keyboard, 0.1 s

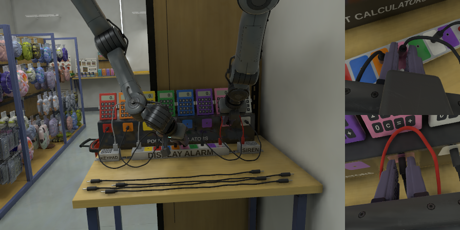R 209 277 1109, -4 71 70, 100 0 6, 16. L 27 328 1018, 38 61 70, 88 -1 -48, 16. Base. Camera 1185, -1 22 98, 100 4 0

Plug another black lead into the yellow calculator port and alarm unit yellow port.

R> d1 r1 s17 z9 L> a6 r9 s10 k1 e1 j2
